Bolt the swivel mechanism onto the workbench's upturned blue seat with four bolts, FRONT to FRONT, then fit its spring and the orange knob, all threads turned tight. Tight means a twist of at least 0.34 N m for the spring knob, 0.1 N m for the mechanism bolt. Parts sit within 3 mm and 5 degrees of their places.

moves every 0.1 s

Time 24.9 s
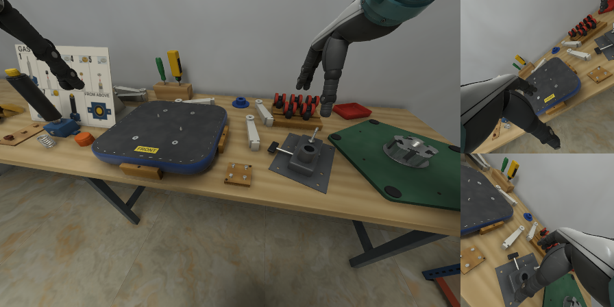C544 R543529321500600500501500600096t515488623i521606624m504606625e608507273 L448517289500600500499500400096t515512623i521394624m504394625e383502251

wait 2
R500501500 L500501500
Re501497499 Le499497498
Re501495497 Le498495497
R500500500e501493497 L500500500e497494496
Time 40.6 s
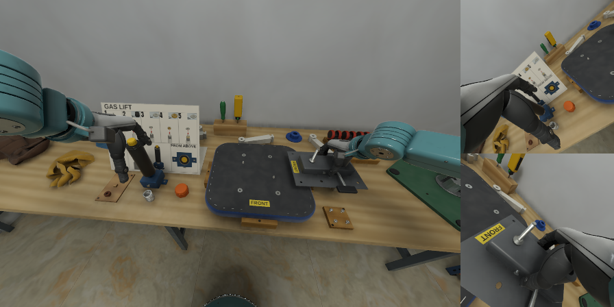C544 R590602342501600500505500600066t516508625i523588625m506588625e631539258 L448563312500600500499500400096t515512623i521394624m504394625e379520261

hold
hold
R500498500
hold
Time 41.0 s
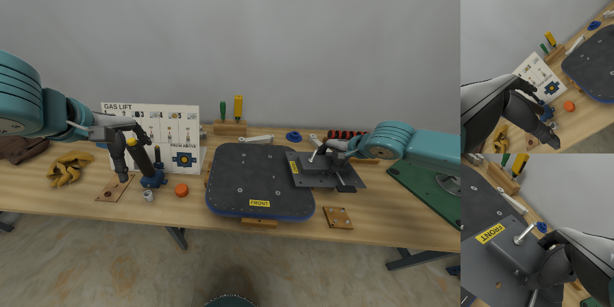C544 R590602342501600500503500600066t516508625i523588625m506588625e631538259 L448563312500600500499500400096t515512623i521394624m504394625e378520261

R494498501500496501500
R484497502500488501500
R475497503500483500500
R473497504500481500500
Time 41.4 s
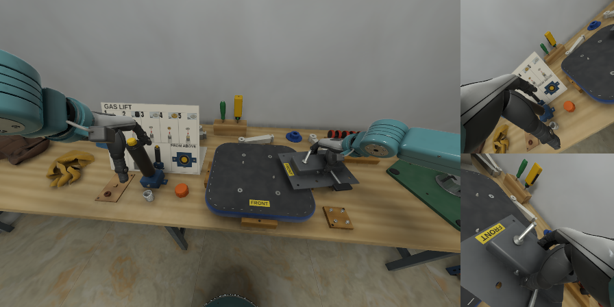C544 R583602343500600500486500599066t516508625i523588625m506588625e630538261 L448563312500600500499500400096t515512623i521394624m504394625e378520261

R473498504500481500500
R474497504500481500500
R473497504500481500500
R473497505500481500500e490496515
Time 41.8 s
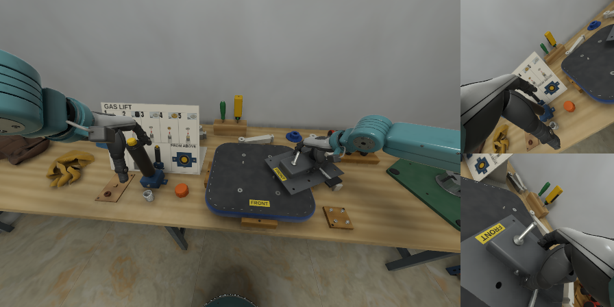C544 R572602345500600500459500591066t516508625i523588625m506588625e627538267 L448563312500600500499500400096t515512623i521394624m504394625e378520261

R473497504500481500500e489496516
R473497504500481501500e488498516
R473497504500481501500e488501515
R474497504500481500500e485502518
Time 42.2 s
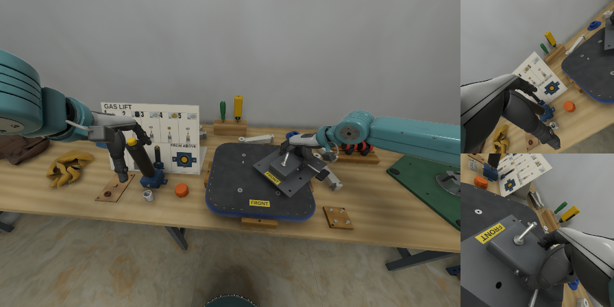C544 R560602347500600500435500576065t516508625i523588625m506588625e622538274 L448563312500600500499500400096t515512623i521394624m504394625e378520261

R474498504500481500500e485503517
R474498504500481500500e483505518
R474499504500481500500t502544489i499475498m499477496e482506517
R473500504501481500500e480507518
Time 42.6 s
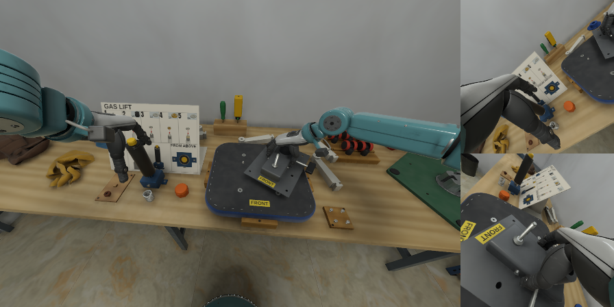C544 R549602349500600500417500555065t516507625i524588625m506588625e615540281 L448563312500600500499500400096t515512623i521394624m504394625e379520261

R473500504501481500500e479508518
R474501504500481500500e477509518
R475503504500481500500e475510517
R475505504500481500500e472511517
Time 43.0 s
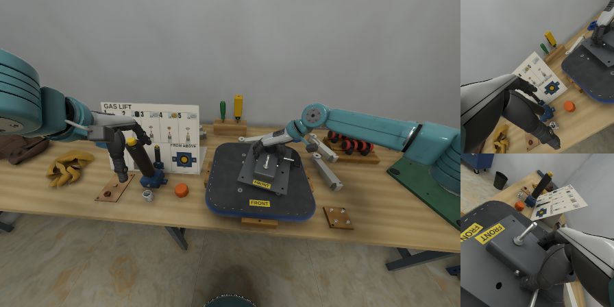C544 R539604350500600500405500530065t516507625i524588625m506588625e605544288 L448563312500600500499500400096t515512623i521394624m504394625e379520261

R478508503500482500500e472512515
R483512502500483500500e474512513
R489511501501487500500e481510509
R495505500501493500500e491505504
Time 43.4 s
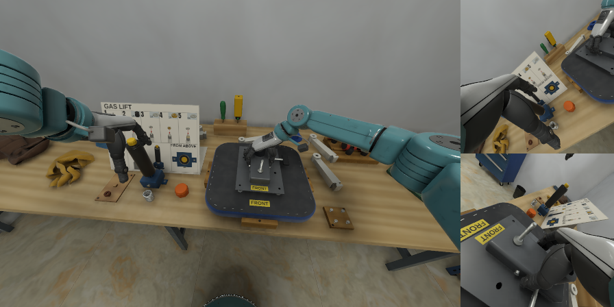C544 R532609351500600500400500509065t515507625i524588625m506588625e595549293 L448563311500600500499500400096t515512623i521394624m504394625e379520260

R498499500e497500502
Re499499501
R500498500
hold
hold
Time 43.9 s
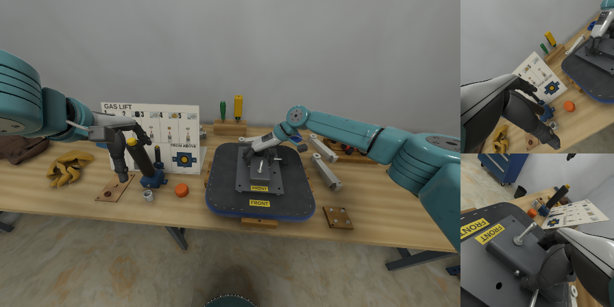C544 R532610352500600500400500508065t515507625i524588625m506588625e594550294 L448563312500600500499500400096t515512623i521394624m504394625e379520261

hold
hold
hold
R500496499
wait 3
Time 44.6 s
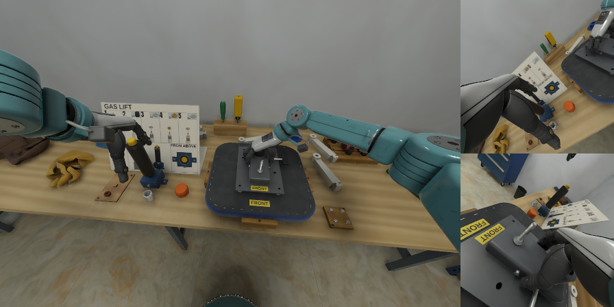C544 R532609351500600501400500508065t515507625i524588625m506588625e594549293 L448563312500600500499500400096t515512623i521394624m504394625e379520261

R501504500498499500500
R502509500497499500500
R501511500
R500508500
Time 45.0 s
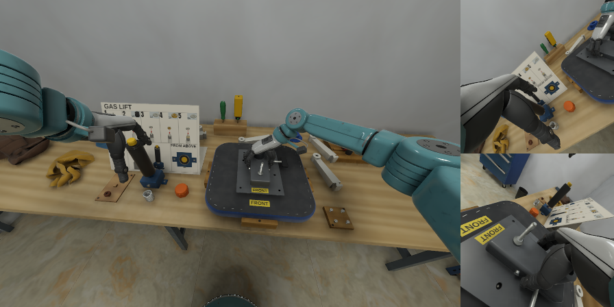C544 R533614351500600498400500508065t515507625i524588625m506588625e592552294 L448563312500600500499500400096t515512623i521394624m504394625e379520261

R500507499
R500506500
R500503500
hold
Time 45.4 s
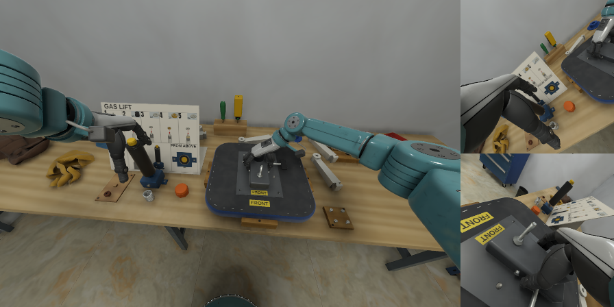C544 R533617351500600498400500508065t515507625i524588625m506588625e591554294 L448563312500600500499500400096t515512623i521394624m504394625e379520261

hold
R499499500501500500500
R499501500502500500500
R499502500
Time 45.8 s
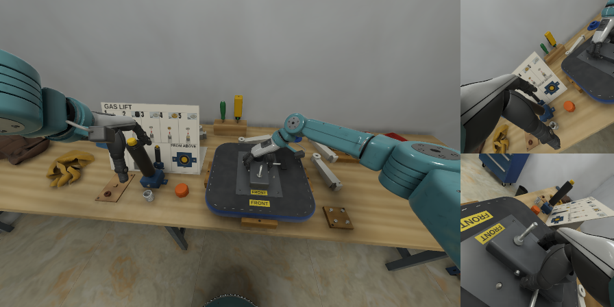C544 R532617352500600500400500508065t515507625i524588625m506588625e592554294 L448563312500600500499500400096t515512623i521394624m504394625e379520261

R500503499
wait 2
Rt500523498i500488500m500488499
R500500500t500499500i500499500m500499500
R500498500i500501500m500501500
R500495500t500499500i500502500m500502500
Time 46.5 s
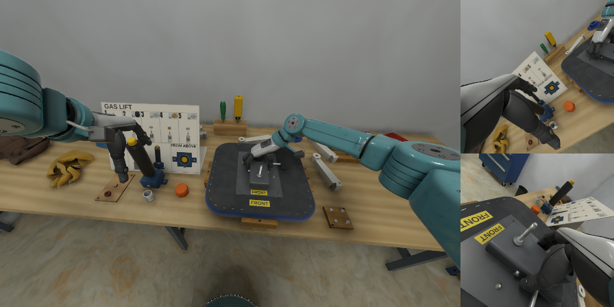C544 R532617352500600500400500508069t515504625i524588625m506589626e592554294 L448563312500600500499500400096t515512623i521394624m504394625e379520261

R501486500t500499500i500502500m500502500
R501477499t500499500i500503500m500503500e506485500
R501472499500502500500t500491499i500508500m500508500e508481500
R501471499500503500500i500509500m500509500
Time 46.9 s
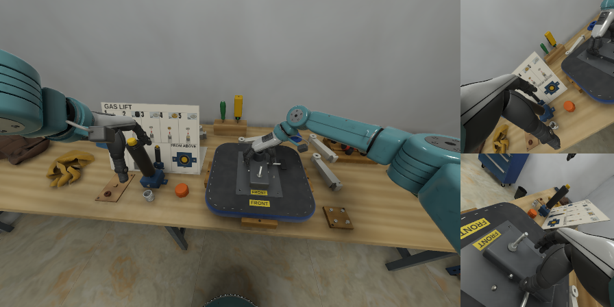C544 R532608352500600500400500509076t515502624i524593626m506593626e594549294 L448563312500600500499500400096t515512623i521394624m504394625e379520261

R503477498500504500500t500495500i500506500m500505500
R505484497500504500500i500500499m501500500
R504492498t500501501i500497500
Rt500501500
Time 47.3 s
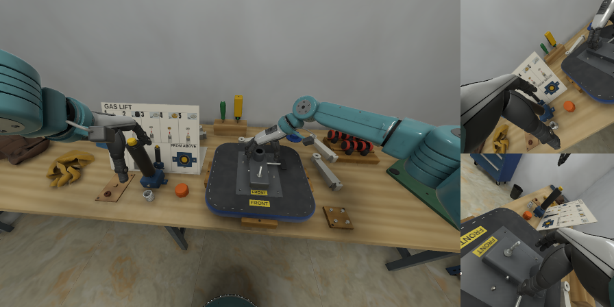C544 R534601351500600500401500514086t515496624i524597625m506597626e598545292 L448563312500600500499500400096t515512623i521394624m504394625e379520261

Rt500501500
hold
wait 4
R500501501
hold
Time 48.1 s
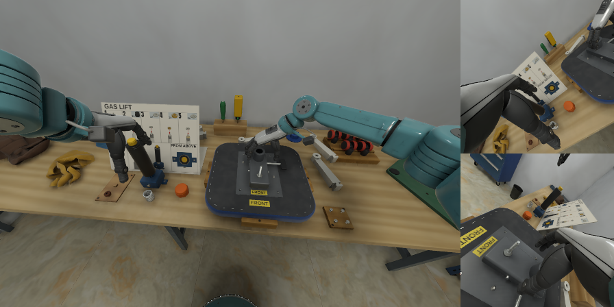C544 R534601351500600500401500514084t515497624i524596625m507597626e598545292 L448563312500600500499500400096t515512623i521394624m504394625e379520261

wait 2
Rm500498499
Rt500498500i498503500m499484497
Rt500494500i495506500m498460482
Rt500492499i493508499m499455464
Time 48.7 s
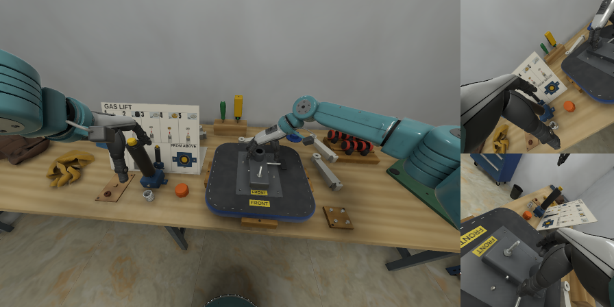C544 R534601351500600500401500513077t515493624i521602625m505567616e598545292 L448563312500600500499500400096t515512623i521394624m504394625e379520261

Rt500493498i493506498m501466454
Rt500496499
Ri498502499
Rm500499495
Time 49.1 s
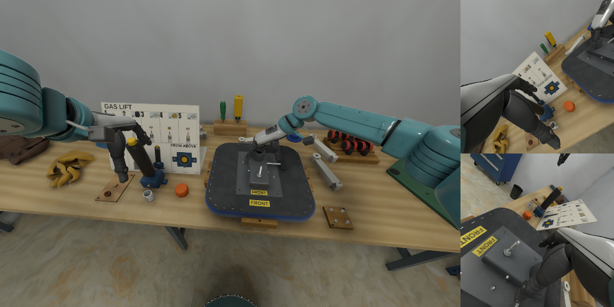C544 R534601351500600500401500513072t515488623i515604624m506544575e598545293 L448563312500600500499500400096t515512623i521394624m504394625e379520261

hold
hold
R508489495500505500500t500505501i500493501
R517480489500510500500t500511501i500488501
R530479481500513500500t500512501i500488500
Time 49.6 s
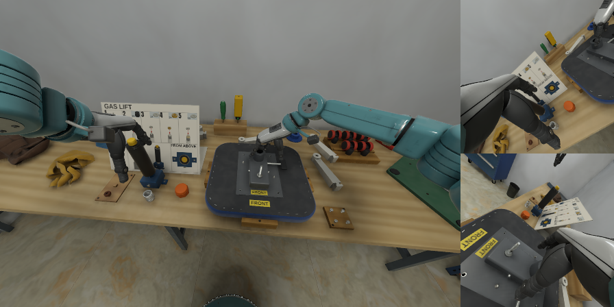C544 R537597349500600500402500520063t515493624i515597626m506544574e603542290 L448563312500600500499500400096t515512623i521394624m504394625e379520261

R539486475500514500500t500511499e544486468
R544492474500515500500t500511494i500493490e544488462
R543496474499515500500t500512486i500489483e538492462
R535498478499512500500t501511484i501489484
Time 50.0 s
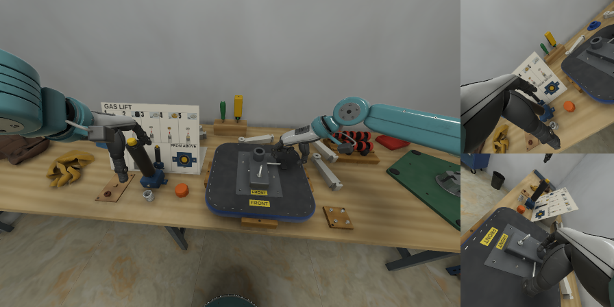C544 R552593340500600501408500538043t515507621i515585621m506544574e621537275 L448563312500600500499500400096t515512623i521394624m504394625e379520261

R528500483500510500500t501509488i501490491
R527499484500509500500t501511494i501490497
R530500482499510500500t501510498i502490500
R529501482499510500500t501511499i501495500
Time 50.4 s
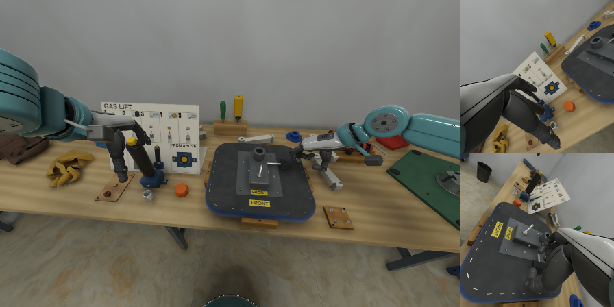C544 R565592332500600500415500552023t517520607i517571608m506544574e630537262 L448562311500600500499500400096t515512623i521394624m504394625e379520261

R527502483500509500500i501495500
R531505481500511500500t499500499i500495498m500500499
R538511477500514500500t499494500i500498500m500499500
R540520476499515500500t500499500i500499500m500500501
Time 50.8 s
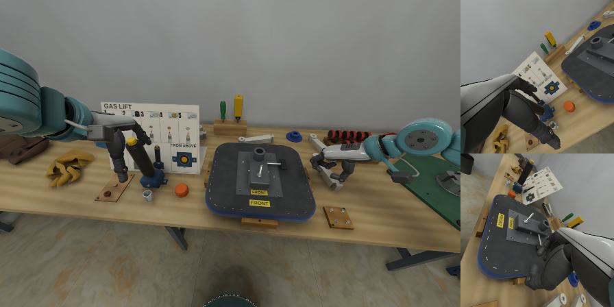C544 R580595322500600501426499567014t516525606i518564607m506543574e636539247 L448562311500600500499500400096t515512623i521394624m504394625e379520261

R536529477499515500500t501503500m500500501
R529538482500516500500t501504500
R523545487500516499500t500502499i500497499
R515548491500515500500t501509497i502490496m500500497
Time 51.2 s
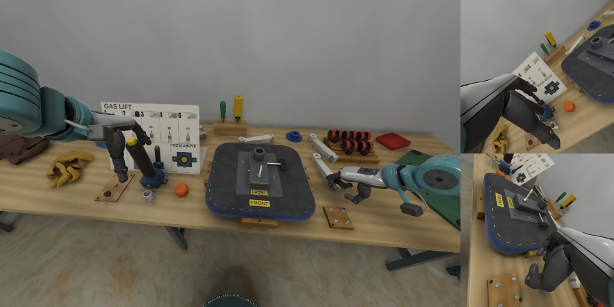C544 R593610315500600500443500582011t517528606i518564608m506543574e639541234 L448562311500600500499500400096t515512623i521394624m504394625e379520261

R508546494500514500500t500501500i500499500m500500499
R503535497500510500500t500500501i499503501m500500501
R501522499500507500500m500500502
R501511500
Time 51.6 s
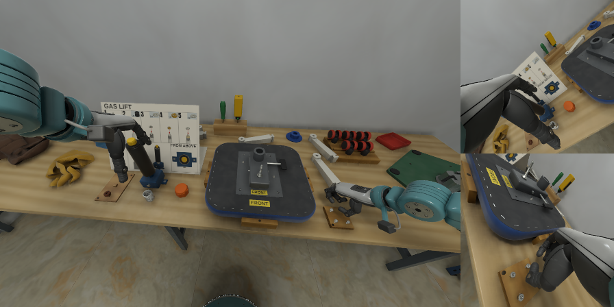C544 R595625313499600500457500590009t517530606i518564607m506543574e638544236 L448562311500600500499500400096t515512623i521394624m504394625e379520261

hold
R500501501
hold
R500500500
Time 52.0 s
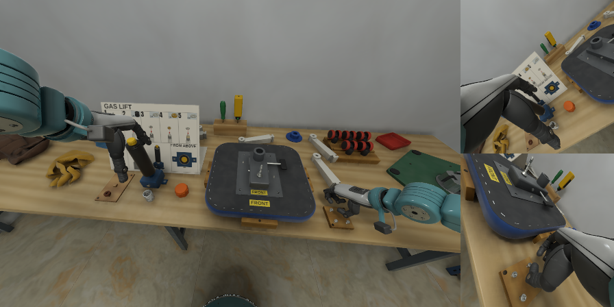C544 R595626313499600500458500591009t517529606i518564608m506543574e638544237 L448562311500600500499500400096t515512623i521394624m504394625e379520261

hold
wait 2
R502501502500501499500
R504503503
R503507503
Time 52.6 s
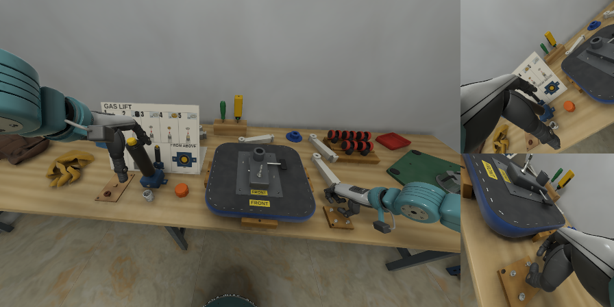C544 R596627314500600500458500591009t517529606i518564608m506543574e638544237 L448562311500600500499500400096t515512623i521394624m504394625e379520261

R501510501
R500513500
R500513500t500503500i500498500e499500507
R500509500t500505500i500495500
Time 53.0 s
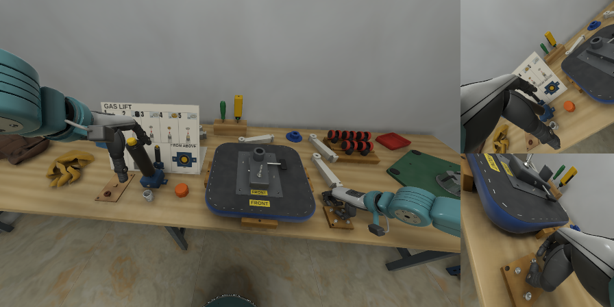C544 R596632314500600500458500591008t517531607i518564608m506543574e638545240 L448562312500600500499500400096t515512623i521394624m504394625e379520261

R500504501
Ri500495500
Ri500495500
Rt500501500i500495500
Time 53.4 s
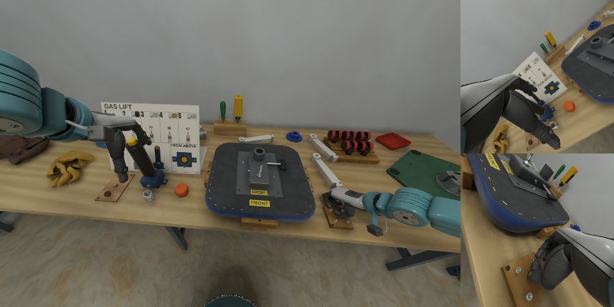C544 R596633314500600500458500591001t517535607i518557608m506543574e637545240 L448563312500600500499500400096t515512623i521394624m504394625e379520261

Rt500502500i500495500
Rt500503500i500495500
Rt500499499i500499499
Rt501501498i501498498m500500497
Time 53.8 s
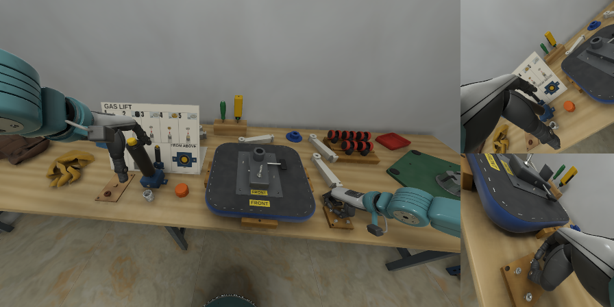C544 R596633314500600500458500591000t517535607i519555608m506543574e637545240 L448563312500600500499500400096t515512623i521394624m504394625e379520261

hold
Rt501503499i501497499m500500497
Ri500497499m500500497
Rt500503499m500500497
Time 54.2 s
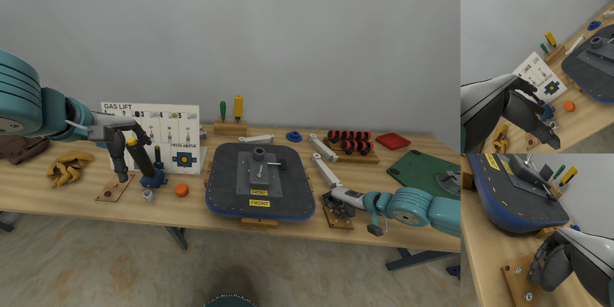C544 R596633314500600500458500591000t518535606i519555608m506543571e637545240 L448563312500600500499500400096t515512623i521394624m504394625e379520261

R500494500m500500497
R500483500m500500497
R500468500500501500500
R499456501500503500500
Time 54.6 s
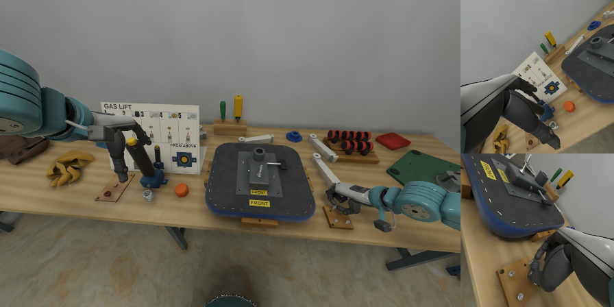C544 R596626314500600500459500591000t518534606i519555608m506543567e638543237 L448563312500600500499500400096t515512623i521394624m504394625e379520261

R497449502500505500500
R495446504500505500500
R491447507500505500500
R487448511500506500500
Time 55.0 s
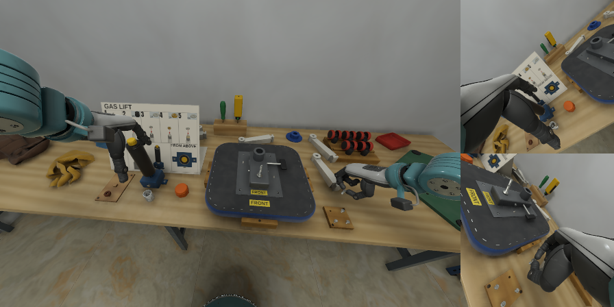C544 R593601316500600500466500594000t518534606i519555608m506543567e639541232 L448563312500600500499500400096t515512623i521394624m504394625e379520261

R481457516500506500500
R476470520500505500500
R472484523500504500500
R470494525500504500500e490492540
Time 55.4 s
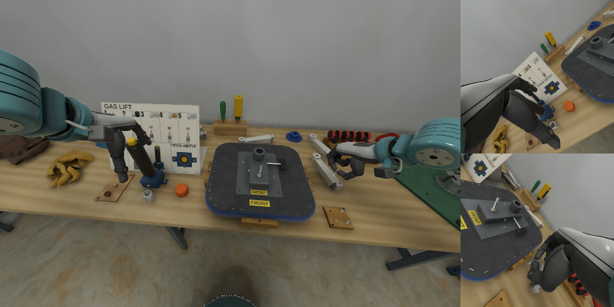C544 R583590325500600500473500596000t518534606i519555608m506543567e637539243 L448563312500600500499500400096t515512623i521394624m504394625e379520261

R466499528500505500500
R461500532500505500500
R457501534500505500500
R457501535500506500500
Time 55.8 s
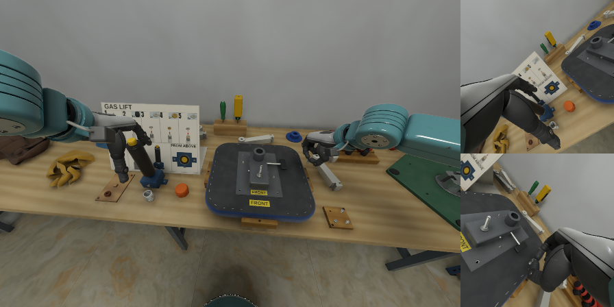C544 R567590338501600499481501598000t518534606i519555608m506543567e628536264 L448563312500600500499500400096t515512623i521394624m504394625e379520261

R457500535501506500500
R457500535501506500500e460496545
R456500535501506500500
R457500535501506500500
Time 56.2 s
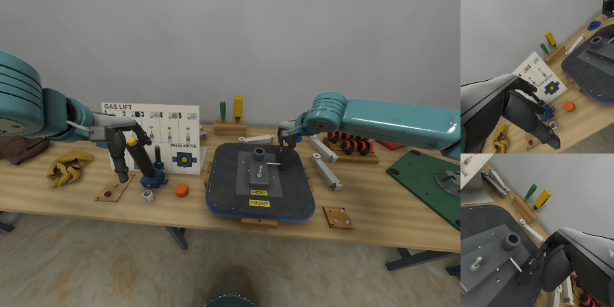C544 R548590353501600500490500599000t518534606i519555608m506543567e612535283 L448563312500600500499500400096t515512623i521394624m504394625e379520261

R458500534501505500500
R459500533500505500500
R463501530500505500500
R470502525501504500500e461500516
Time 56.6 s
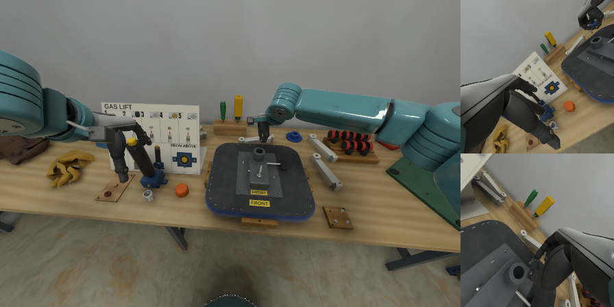C544 R532591366501600499497501600000t518534606i519555608m506543567e592537295 L448563312500600500499500400096t515512623i521394624m504394625e379520261

R474511522501504500500
R474524522501505500500
R476538519501505500500
R484546514501505500500
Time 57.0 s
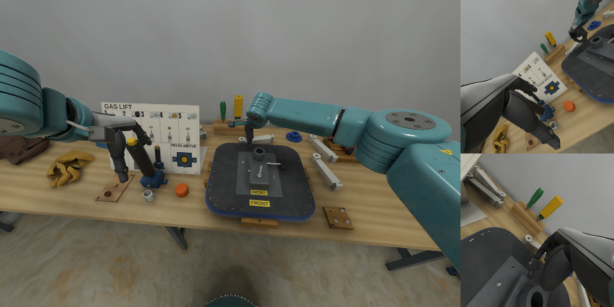C544 R523599374501600499503501600000t518534606i519555608m506543567e575542300 L448563312500600500499500400096t515512623i521394624m504394625e379520261

R492545507501505500500
R498535503501504500500
R500522501
R500510500
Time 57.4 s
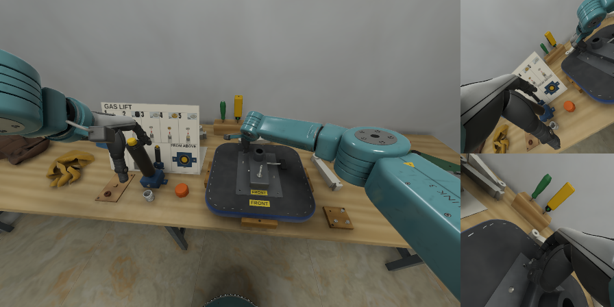C544 R520615376501600500509500600000t518534606i519555608m506543567e568550300 L448563312500600500499500400096t515512623i521394624m504394625e379520261

Re499498501
hold
R500500500
hold
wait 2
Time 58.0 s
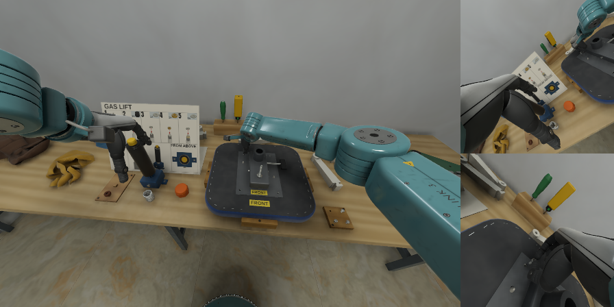C544 R520615376501600500509500600000t518534606i519555608m506543567e568550300 L448563312500600500499500400096t515512623i521394624m504394625e379520261

R500502499
R499504499499500501500
R499506499
R499506500
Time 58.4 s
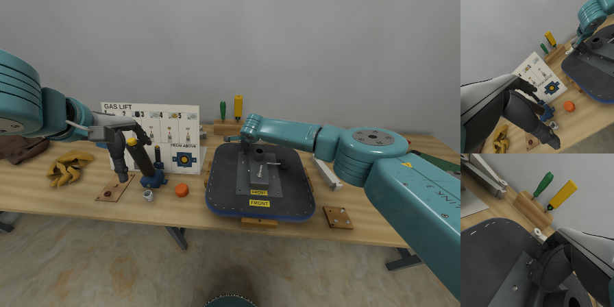C544 R520617375500600499509501600000t518534606i519555608m506543567e568551300 L448563312500600500499500400096t515512623i521394624m504394625e379520261

R500507500
R500507500
R500505500
R500502500
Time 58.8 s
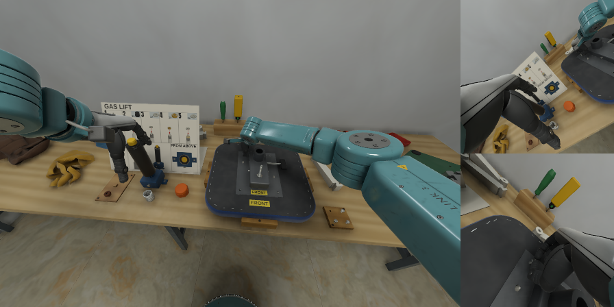C544 R520619376500600499509501600000t518534606i519555608m506543567e567552300 L448563312500600500499500400096t515512623i521394624m504394625e379520261

hold
hold
R500501500
R500503500
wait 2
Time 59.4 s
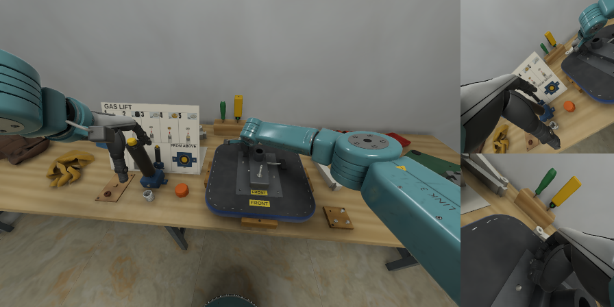C544 R520620375500600499509501600000t518534606i519555608m506543567e567553299 L448563312500600500499500400096t515512623i521394624m504394625e379520261

hold
R500501500
R500502500
R500503500
R500503500
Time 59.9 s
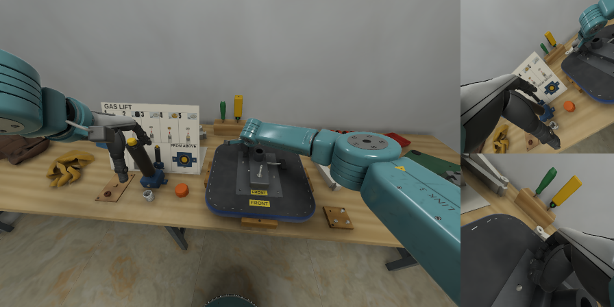C544 R520620376500600500509500600000t518535606i519555608m506543567e567553299 L448563312500600500499500400096t515512623i521394624m504394625e379520261

R500503500m500501499
R500503500
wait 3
R499501500t500501500i500499500
R499500500t500499500i500501500
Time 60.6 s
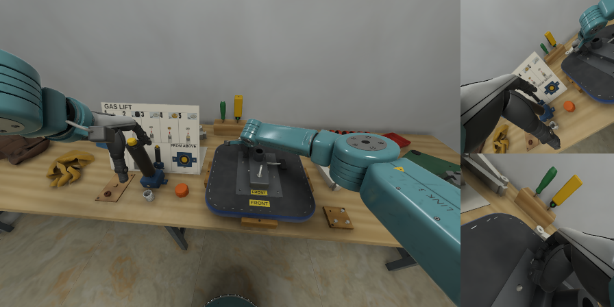C544 R520621376500600500509500600000t517534606i519555608m506544566e567554299 L448563312500600500499500400096t515512623i521394624m504394625e379520261

R499498500t500498500i500502500
R500486499t500497500i500503500
R501472499500499500500t500495500i499507500m500500502
R505459497500497500500i499508500m500499505e518475502
